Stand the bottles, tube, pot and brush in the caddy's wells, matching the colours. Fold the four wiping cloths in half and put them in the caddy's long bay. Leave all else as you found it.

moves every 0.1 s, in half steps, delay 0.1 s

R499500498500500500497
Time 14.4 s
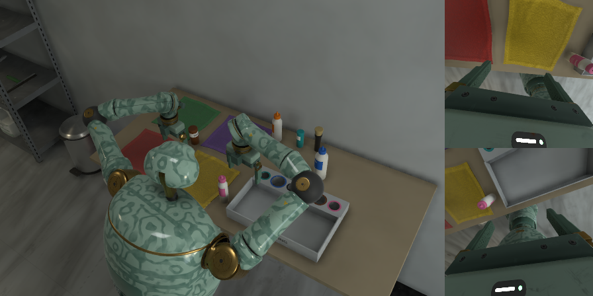C543 R499774504500600499575499433110e543728448 L431789563501600500575499434110e359748563

R495502504 L500502507502500499500
R490506510500504500491 L503506520503500498494
R485512516500506500500 L503512535503500498500
R481518521500506500493 L504516546505500496494
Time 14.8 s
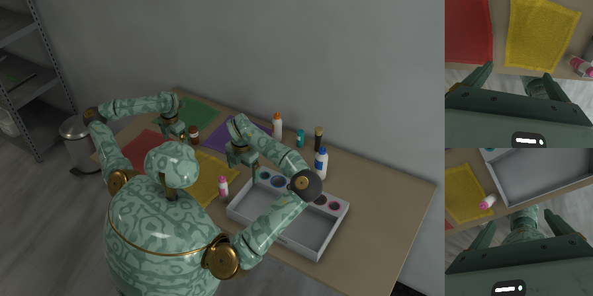C543 R497776506500600499573499432101e542729451 L431791567502600501575499434104e359750564

R476522528500508500500 L507520557506500495500
R469526532503510500490 L509524570508500494494
R464530539503510500500 L511528579510500493500
R462534543500512500490 L511530583511502492493
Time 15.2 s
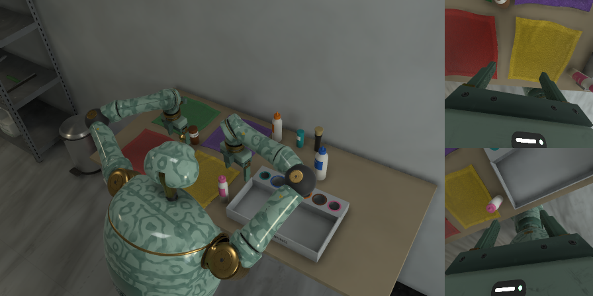C543 R491782513500600500568500427084e538732459 L434796582506600506575499434092e360754565

R460536544500514500500 L509530587511502492500
R459536545503512500495 L511530589511500492495
R462532540503510500500 L511528583511500492500
R468532531501510502497 L511526576510500493497
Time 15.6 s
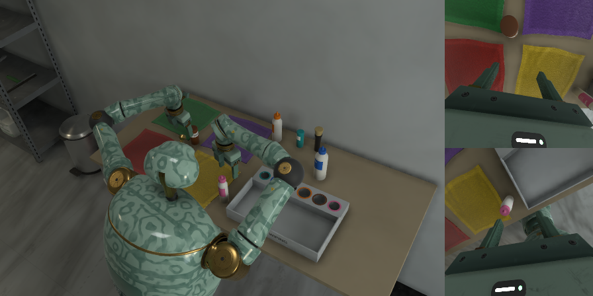C543 R482790523500600500561499421069e531736470 L436803602512598513575500434080e363758567

R475530523501510502500 L508522566510500493500
R482526516502508499500 L507518554508500494500
R487520512502506499500 L506512542506500495500
R489516508 L504508529505500496500
